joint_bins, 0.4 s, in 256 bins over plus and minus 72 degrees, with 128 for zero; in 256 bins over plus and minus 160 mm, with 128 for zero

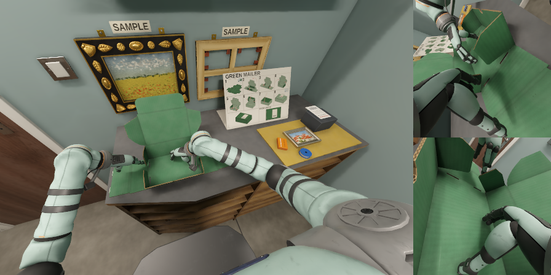R joints 37 26 -41 100 61 -78 27, 465 -33 12, 3 1 -100, 66 75 3, 81, tips 13 -10 102, 17 89 104, 3 90 105. L joints 26 23 -7 100 86 -102 -33, 488 173 41, 31 4 -95, -11 99 0, 61, tips 13 11 103, 13 -89 104, 6 -37 63. Torso joints 296. Base. Head -18 44. Camera 102 -26 565, 64 -22 -74, -31 -95 2

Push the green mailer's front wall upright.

128 128 128 128 128 128 128 230 128 128 129 128 128 128 128 127 129 122 132 131 133 136 126 129 181 128 123 129 128 129 128 128 128 128 128 128 128 128 128 128
